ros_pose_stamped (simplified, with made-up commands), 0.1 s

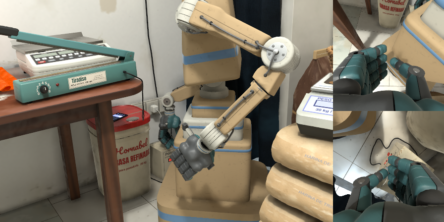R 286 -378 224, -1 -2 -100, 99 -10 -1, 0, tips 0 -15 179, 43 9 183, 14 9 183, -14 9 183, -43 9 183. L 80 308 443, 44 -54 -72, -66 -74 14, 7, tips 0 18 180, 43 -15 183, 14 -15 183, -14 -15 183, -43 -15 183. Camera -139 1586 1120, 21 -92 -33, -98 -20 -5
right_pose: {position: {x: 0.2863, y: -0.3778, z: 0.2243}, orientation: {x: 0.743, y: 0.669, z: -0.010, w: 0.002}}
right_gripper: {position: 0.0000}
right_thumb: {thumb_x: 0.0000, thumb_y: -0.0150, thumb_z: 0.1792}
right_index: {index_x: 0.0427, index_y: 0.0089, index_z: 0.1828}
right_middle: {middle_x: 0.0142, middle_y: 0.0089, middle_z: 0.1828}
right_ring: {ring_x: -0.0142, ring_y: 0.0089, ring_z: 0.1828}
right_little: {little_x: -0.0427, little_y: 0.0089, little_z: 0.1828}
left_pose: {position: {x: 0.0796, y: 0.3078, z: 0.4429}, orientation: {x: 0.874, y: -0.307, z: 0.322, w: 0.195}}
left_gripper: {position: 0.0071}
left_thumb: {thumb_x: 0.0000, thumb_y: 0.0180, thumb_z: 0.1800}
left_index: {index_x: 0.0427, index_y: -0.0149, index_z: 0.1832}
left_middle: {middle_x: 0.0142, middle_y: -0.0149, middle_z: 0.1832}
left_ring: {ring_x: -0.0142, ring_y: -0.0149, ring_z: 0.1832}
left_little: {little_x: -0.0427, little_y: -0.0149, little_z: 0.1832}

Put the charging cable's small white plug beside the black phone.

right_pose: {position: {x: 0.2866, y: -0.3769, z: 0.2231}, orientation: {x: 0.743, y: 0.669, z: -0.009, w: 0.002}}
right_thumb: {thumb_x: 0.0000, thumb_y: -0.0136, thumb_z: 0.1783}
right_index: {index_x: 0.0427, index_y: 0.0095, index_z: 0.1824}
right_middle: {middle_x: 0.0142, middle_y: 0.0093, middle_z: 0.1825}
right_ring: {ring_x: -0.0142, ring_y: 0.0079, ring_z: 0.1828}
right_little: {little_x: -0.0427, little_y: 0.0095, little_z: 0.1824}
left_pose: {position: {x: 0.0795, y: 0.3077, z: 0.4430}, orientation: {x: 0.874, y: -0.307, z: 0.322, w: 0.195}}
left_gripper: {position: 0.0079}
left_thumb: {thumb_x: 0.0000, thumb_y: 0.0183, thumb_z: 0.1798}
left_index: {index_x: 0.0427, index_y: -0.0148, index_z: 0.1836}
left_middle: {middle_x: 0.0142, middle_y: -0.0148, middle_z: 0.1836}
left_ring: {ring_x: -0.0142, ring_y: -0.0148, ring_z: 0.1836}
left_little: {little_x: -0.0427, little_y: -0.0148, little_z: 0.1836}
